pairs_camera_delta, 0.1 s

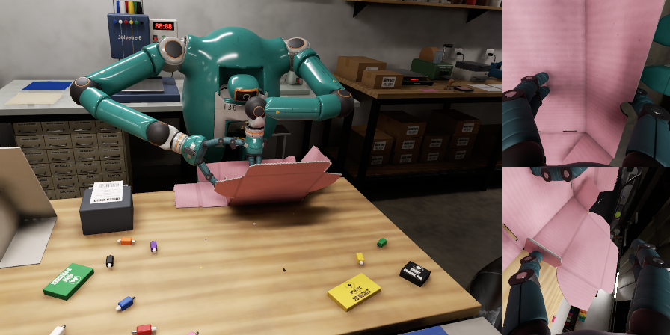R -61 -7 1047, 91 40 -12, 36 -90 -25, 126, tips 0 -76 145, 12 74 146, -12 74 147. L 1 27 1224, -6 89 44, -17 -45 88, 111, tips 0 64 146, 12 -63 147, -12 -65 146. Base. Camera 564, 5 -90 -43

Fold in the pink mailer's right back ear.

R: position x=-1 y=-1 z=+0 rotation rx=+0.2 ry=-0.1 rz=-0.1 thumb thumb_x=+0 thumb_y=+2 thumb_z=+0 index index_x=+0 index_y=+0 index_z=+1 middle middle_x=+0 middle_y=+0 middle_z=+0 | L: position x=+1 y=+7 z=+4 rotation rx=+2.3 ry=+0.3 rz=+0.6 grip=+1 thumb thumb_x=+0 thumb_y=+0 thumb_z=+0 index index_x=+0 index_y=-1 index_z=+0 middle middle_x=+0 middle_y=-2 middle_z=-1
